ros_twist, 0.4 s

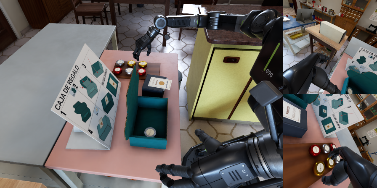R 502 -503 88, 10 -16 -98, 85 52 0, 64, tips 15 7 124, 24 86 126, 6 86 125, -10 40 66, -21 39 60. L 440 246 337, 33 -65 -68, -76 -61 21, 96, tips 15 12 123, 21 -106 124, 4 -106 125, -13 -107 122, -28 -104 102. Base. Camera 523 415 687, -1 -70 -71, -100 3 -2

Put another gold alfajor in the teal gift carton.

right_twist: {linear: {x: 0.004, y: 0.002, z: -0.070}, angular: {x: 0.00, y: 0.00, z: 0.20}}
right_gripper: {position: 0.069}
right_thumb: {thumb_x: 0.000, thumb_y: -0.005, thumb_z: 0.000}
right_index: {index_x: 0.000, index_y: 0.007, index_z: 0.000}
right_middle: {middle_x: 0.000, middle_y: 0.006, middle_z: 0.000}
right_ring: {ring_x: 0.000, ring_y: 0.000, ring_z: 0.000}
right_little: {little_x: 0.000, little_y: 0.000, little_z: 0.000}
left_twist: {linear: {x: -0.001, y: 0.001, z: 0.000}, angular: {x: 0.00, y: 0.00, z: 0.00}}
left_gripper: {position: 0.096}
left_thumb: {thumb_x: 0.000, thumb_y: 0.000, thumb_z: 0.000}
left_index: {index_x: 0.000, index_y: 0.000, index_z: 0.000}
left_middle: {middle_x: 0.000, middle_y: 0.000, middle_z: 0.000}
left_ring: {ring_x: 0.000, ring_y: 0.000, ring_z: 0.000}
left_little: {little_x: 0.000, little_y: 0.000, little_z: 0.000}
cmd_vel: {linear: {x: 0.000, y: 0.000}, angular: {z: 0.000}}
